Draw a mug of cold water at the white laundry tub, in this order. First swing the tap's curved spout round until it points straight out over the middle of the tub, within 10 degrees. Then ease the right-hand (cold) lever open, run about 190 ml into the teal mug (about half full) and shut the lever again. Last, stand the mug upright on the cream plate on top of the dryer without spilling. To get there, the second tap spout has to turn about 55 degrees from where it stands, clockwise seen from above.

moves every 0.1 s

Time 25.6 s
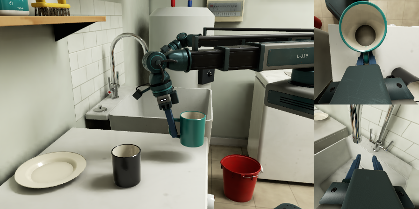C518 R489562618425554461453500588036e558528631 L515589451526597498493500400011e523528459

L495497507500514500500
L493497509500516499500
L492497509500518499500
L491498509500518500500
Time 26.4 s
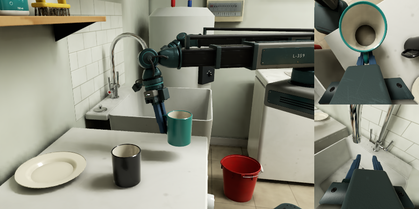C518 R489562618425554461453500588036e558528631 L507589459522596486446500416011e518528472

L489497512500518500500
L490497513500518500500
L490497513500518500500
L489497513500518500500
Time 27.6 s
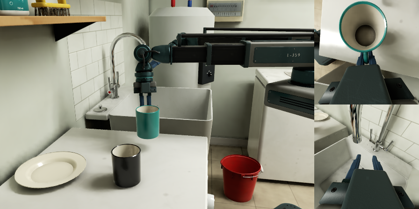C518 R489562618425554461453500588036e558528631 L489589480503597474401500489011e513528495

L490497521499518500500
L490497521499518500500
L490497522500518500500
L490497522500518500500
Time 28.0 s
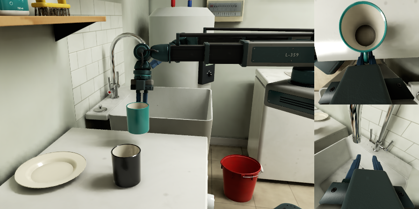C518 R489562618425554461453500588036e558528631 L484589490496597474401501517011e512528503

L491497523500518500500
L492497524500518501500
L493497526500518501500
L493497526500519500500
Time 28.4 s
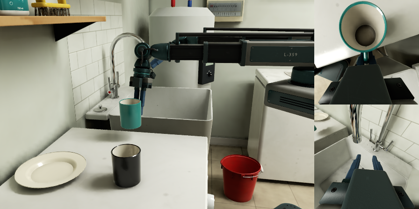C518 R489562618425554461453500588036e558528631 L480589499490597476409500540011e513528511

L493497526500519500500
L495497527500518500500
L496497528500518500500
L496497528500518500500
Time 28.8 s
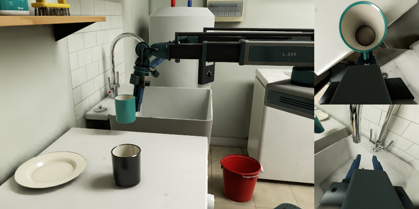C518 R489562618425554461453500588036e558528631 L477589513483597481426501568011e513528519

L496497528500518501500
L497497529500518501500
L499497530500518500500
L500497530500518500500
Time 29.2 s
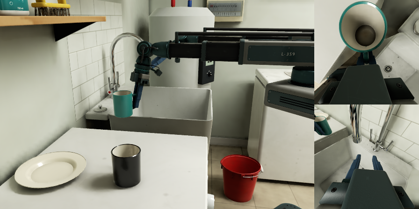C518 R489562618425554461453500588036e558528631 L475589526479597486448501585011e513528527

L501497530500518501500
L501497530500518501500
L502497531500518501500
L503497530500518500500
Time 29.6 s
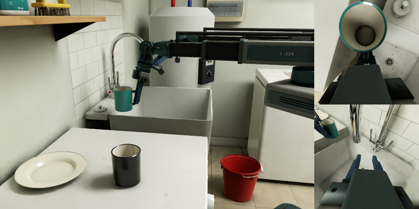C518 R489562618425554461453500588036e558528631 L475589538476597492470500596011e515528535

L505497531500518500500
L506497531500518501500
L507497532500518501500
L508497532500518500500
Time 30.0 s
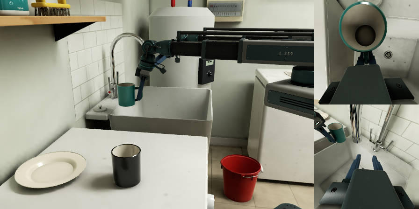C518 R489562618425554461453500588036e558528631 L477589554475597500502501600011e517528544

L508497531500518500500
L509497530501518501500
L511496530501518501500
L512497530500518501500
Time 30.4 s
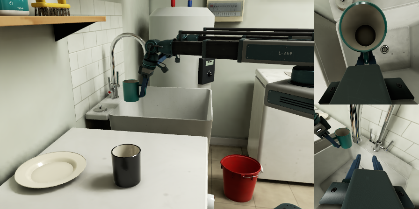C518 R489562618425554461453500588036e558528631 L480589567476597507529500596011e519528551

L513497530500518500500
L514497530500518500500
L515497530501519500500
L516496529501518501500
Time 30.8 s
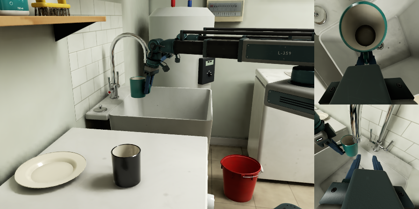C518 R489562618425554461453500588036e558528631 L486589581479597514555500583011e522528560

L516496528501518501500
L517497526500517500500
L516497523500515500500
L514497520500513500500
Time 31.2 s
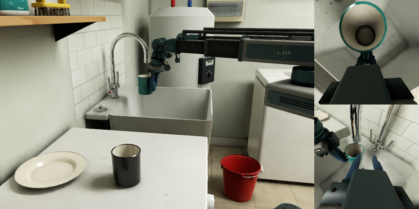C518 R489562618425554461453500588036e558528631 L492589592483597518574500567011e525528567

L512496516501511500500
L510496511501508500500
L507497507501506501500
L504497504
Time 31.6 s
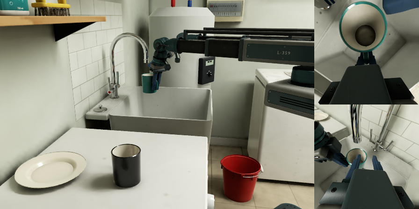C518 R489562618425554461453500588036e558528631 L496589597485597521582500558011e527528570

hold
hold
hold
R501501500e500504501 L501501500e500504500
R501509500e500512501 L502509500e500512500
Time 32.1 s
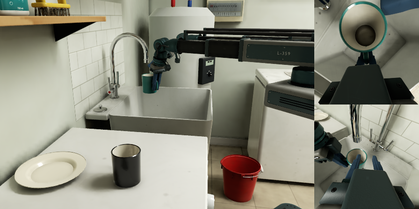C518 R488563618425554461453500588036e558528631 L496590597485597521581500558011e527528570

R501517500e499519500 L502517500e500519500
R502522499e499522500 L501522500e499522501
R502523499e499522500 L501523499e498522501
R501519499e500522500 L501520499e500522500
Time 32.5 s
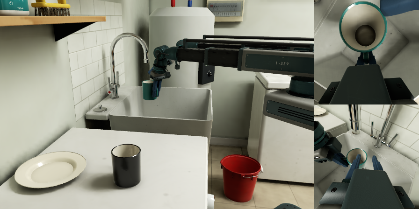C518 R489573618426554461453500588036e558537631 L496600597486597520581500558011e527537571

R501512500e500517501 L501513500e501517499
Re501507501 Le500507500
hold
hold
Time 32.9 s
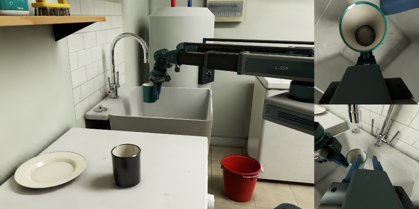C518 R488576618425554461453500588036e558542631 L496603597485597521581500558011e527542570

hold
R500504499501500498500
R498510497503500495500
R496513496504500493500
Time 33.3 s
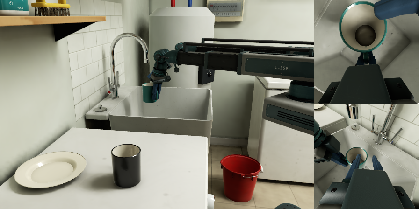C518 R488579618429559462453500588036e556542630 L496603597485597521581500558011e527542571

R495515496504500492500
R494515497504500491500
R494514496505500491500
R494514496505500491500
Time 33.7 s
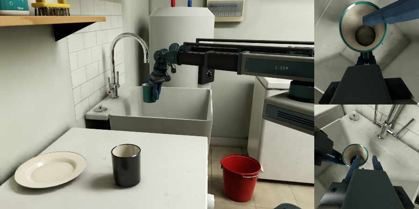C518 R484586616437571467453500588036e548542626 L496603597485597521581500558011e527542571

R495513496505500492494
R496509497504500493500
R498506497502500495500
R500502499
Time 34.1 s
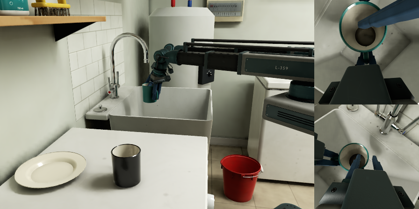C518 R482591615444578470453500588036e541542623 L496603597485597521581500558011e527542571

hold
hold
R501498500500500500470
hold
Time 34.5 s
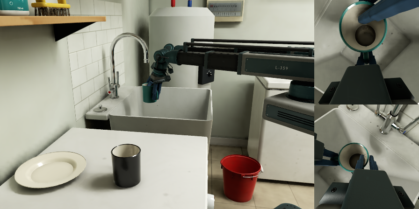C518 R482591614445578470453500588012e540542623 L496603597485597521581500558011e527542571

hold
hold
hold
R502498500500499501500
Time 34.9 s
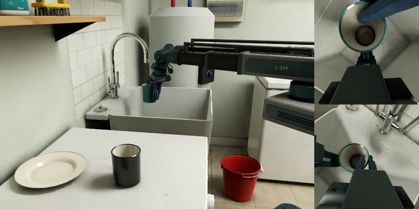C518 R482591615445578472455500589011e540542622 L496603597485597520581500559011e527542571

hold
hold
R502497501500501501500 L501497499
R501497501500503501500
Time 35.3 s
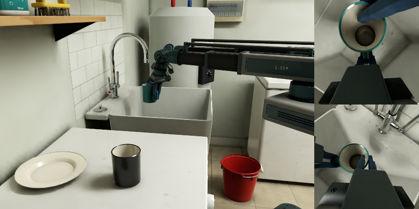C518 R482591615444578473457500590010e541542622 L496603597485597520581500559011e527542571

R501497501500504501500
R501497502500504501500 L501497499501501500500
hold
hold
L501498499501500500529
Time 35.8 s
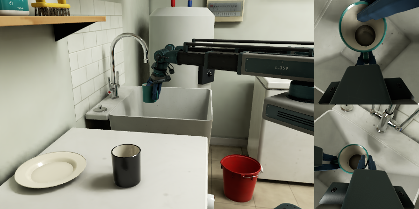C518 R482591615442578476462500592009e542542620 L496603597485597521581500558011e527542571

hold
hold
hold
hold
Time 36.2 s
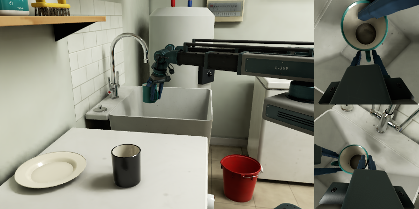C518 R482591615442578476461499592009e542542620 L496603597485597521581500558040e527542570

L502498500
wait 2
L502498499
L507498492
L513498483
